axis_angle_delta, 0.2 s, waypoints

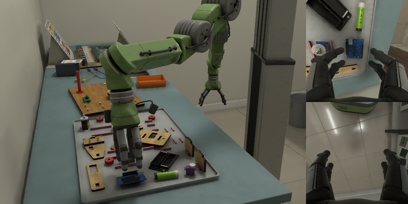R 70 -458 602, 0 0 -100, 99 13 0, 126, tips 18 -74 147, 18 74 147, -18 74 147, -18 -74 147. L 411 676 888, -8 23 -97, -33 91 24, 63, tips 18 40 147, 18 -39 147, -18 -39 146, -18 39 147. Base. Camera 284 1371 1314, 8 -93 -36, -100 -7 -3

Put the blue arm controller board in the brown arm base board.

right position: 0.0 0.0 0.0; rotation: -0.06 0.64 0.77 0.3; thumb: 0.0 0.0 0.0; index: 0.0 0.0 0.0; middle: 0.0 0.0 0.0; ring: 0.0 0.0 0.0
left position: 0.0 0.0 -0.6; gripper: 6.3; thumb: 0.0 0.0 0.0; index: 0.0 0.0 0.0; middle: 0.0 0.0 0.0; ring: 0.0 -0.1 0.0
base: 0.0 0.0 0.0
